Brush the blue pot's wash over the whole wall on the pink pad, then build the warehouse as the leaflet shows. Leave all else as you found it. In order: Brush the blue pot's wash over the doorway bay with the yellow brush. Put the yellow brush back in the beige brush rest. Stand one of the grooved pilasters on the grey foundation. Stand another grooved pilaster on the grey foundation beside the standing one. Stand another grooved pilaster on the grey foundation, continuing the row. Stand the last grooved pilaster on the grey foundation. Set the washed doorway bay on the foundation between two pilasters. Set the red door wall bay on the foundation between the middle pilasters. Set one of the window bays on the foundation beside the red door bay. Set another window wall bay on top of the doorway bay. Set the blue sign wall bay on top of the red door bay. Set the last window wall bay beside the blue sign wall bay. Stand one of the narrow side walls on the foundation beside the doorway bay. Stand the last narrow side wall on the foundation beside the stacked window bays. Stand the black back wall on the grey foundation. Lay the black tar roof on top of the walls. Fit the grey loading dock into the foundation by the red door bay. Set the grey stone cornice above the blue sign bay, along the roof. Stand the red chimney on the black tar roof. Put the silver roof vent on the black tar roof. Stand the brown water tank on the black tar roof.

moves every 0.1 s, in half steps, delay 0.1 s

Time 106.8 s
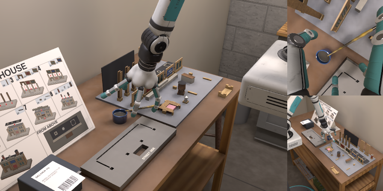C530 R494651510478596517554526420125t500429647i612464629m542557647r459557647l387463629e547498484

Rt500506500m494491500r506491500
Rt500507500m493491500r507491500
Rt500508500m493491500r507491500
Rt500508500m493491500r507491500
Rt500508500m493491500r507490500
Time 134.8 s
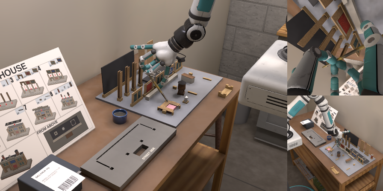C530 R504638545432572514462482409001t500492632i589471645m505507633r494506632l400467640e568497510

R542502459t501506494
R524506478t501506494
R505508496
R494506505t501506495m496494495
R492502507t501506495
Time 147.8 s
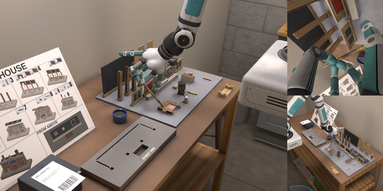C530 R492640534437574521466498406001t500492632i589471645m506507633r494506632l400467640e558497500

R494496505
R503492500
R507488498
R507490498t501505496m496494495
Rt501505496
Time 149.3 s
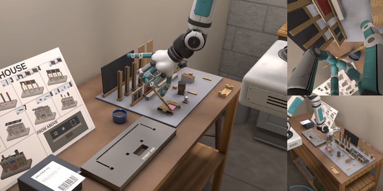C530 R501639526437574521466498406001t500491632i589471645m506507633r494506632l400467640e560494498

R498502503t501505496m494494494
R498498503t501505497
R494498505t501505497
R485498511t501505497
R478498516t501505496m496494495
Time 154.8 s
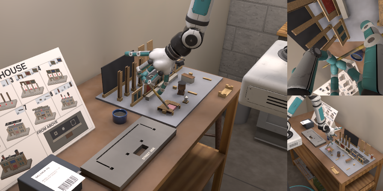C530 R498637529437574521467498406001t500491632i589471645m506507633r494506633l400467640e561493498

R480504540
R485506527t501505497
R492506511t501505497m496495495
R498504503
R498500503
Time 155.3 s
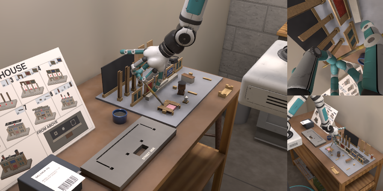C530 R494639535437574521467498406001t500492632i589471645m506507633r494506633l400467640e559496501

R496500502t501504497m494494493
R495500504t501504497
R495498504t501505497m496494495
R498496503t501505497
R503492500t501505497
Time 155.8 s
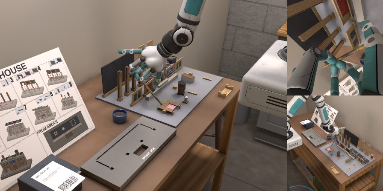C530 R493639536437574521467498406001t500492632i589471645m506507633r494506633l400467640e559496501

R511488498t501504497m494494494
R531492508m496494494
R547496520t501505496
R533502519
R508508509
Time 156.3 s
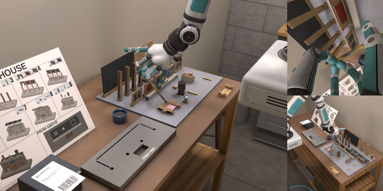C530 R499638539436574521466498406001t500492632i589471645m506507633r494506633l400467640e563495503

R496508502t501504497m494494494
R493502502t501504497
R491498506t501504497
R487498511t501505497m496494495
R488498509t501505497
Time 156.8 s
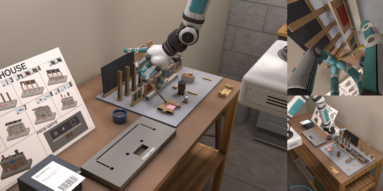C530 R497639541437574521467498406001t500492632i589471645m505507633r494506633l400467640e561497504

R495498504t501504497m494494494
R503492500t501504497
R508488496t501504497
Rm496494494
hold
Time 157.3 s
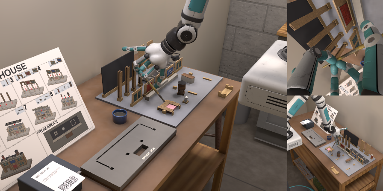C530 R497638541437574521467498406001t500492632i589471645m505507633r494506633l400467640e562496503

hold
R516498495t501505497
R529498491t501505497m496495495
R521502495t501505497
R503506502
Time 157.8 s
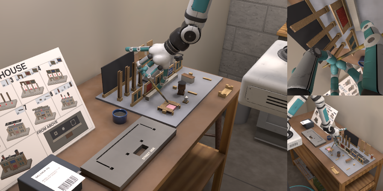C530 R500638540436574521466498406001t500492632i589471645m506507633r494506633l400467640e563495504

R496506505
R495502504
R491498506t501504497m494494494
R486498509t501504497
R488498509m496494495
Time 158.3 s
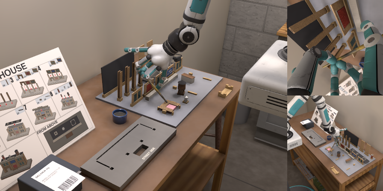C530 R497639542437574521467498406001t500492632i589471645m505507633r494506633l400467640e562497504

R495498504
R503494500
R508488496t501504497m494494493
Rm496494494
hold
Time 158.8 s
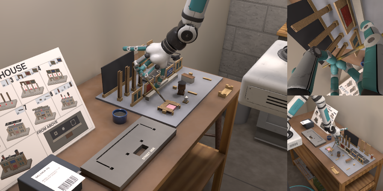C530 R497638542437574521466498406001t500492632i589471645m506507633r494506633l400467640e562496504

Rt501505497
Rt501505497
R507498498t501505497
R525494489
R547492480
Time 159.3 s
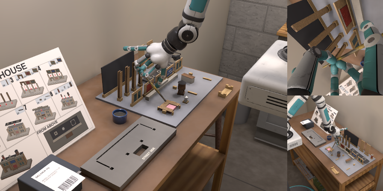C530 R499637541437574521467498406001t500492632i589471645m506507633r494506633l400467640e563495503

R558498475
R552504476
R528508488
R506508499
R496506502
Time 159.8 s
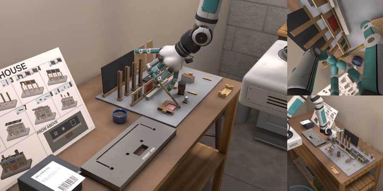C530 R508639537437574521466498406001t500492632i589471645m506507633r494506633l400467640e566494504

R496502502
R498500503t501504497m495494494
R498498503t501504497
R496498505t501504497
R498498503
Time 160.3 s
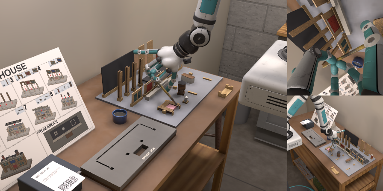C530 R507639538437574521467498406001t500492632i589471645m506507633r494506633l400467640e565494505

R503494500
R510488497
R520490503m496494495
R525496511
R515504511
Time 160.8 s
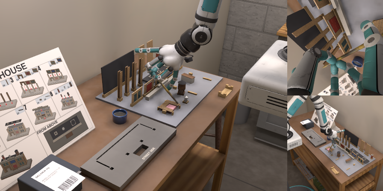C530 R510638538437574521467498406001t500492632i589471645m506507633r494506633l400467640e568493505

R502508507
R495504504
R496500502t501504497m494494493
R496500502t501504497
R494498505t501504497
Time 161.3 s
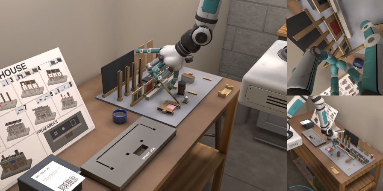C530 R509639540437574521467498406001t500492632i589471645m506507633r494506633l400467640e567494506

R486498509m496495495
R479498515
R475500517
R474498515
R474498515t501504497m494494493
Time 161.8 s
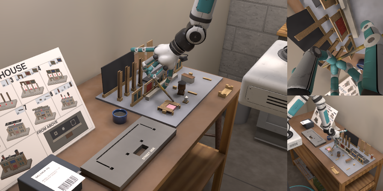C530 R503639544437574521467498406001t500491632i589471645m506507633r494506633l400467640e565496506

R477498515m495494495
R485498511
R494496505
R503492500t501504497m494494493
R507488498t501504497
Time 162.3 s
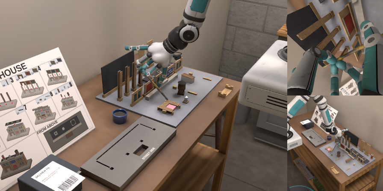C530 R499639546437574521467498406001t500491632i589471645m505507633r494506633l400467640e564497506

R502486501t501505497m496495495
R492486507
R491488506
hold
hold
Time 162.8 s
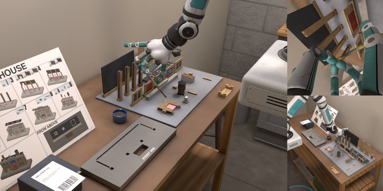C530 R497636547437574521466498406001t500491632i589471645m506507633r494506633l400467640e564495505

hold
R515506489
R524512478
R516512485
R502508497
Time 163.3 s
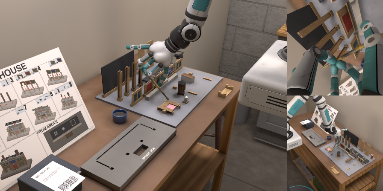C530 R500638544437574521466498406001t500491632i589471645m506507633r494506633l400467640e564496506

R496506502
R496502502
R496500505t501504497m494494493
R496498505t501504497
R495498504t501504497m495494494
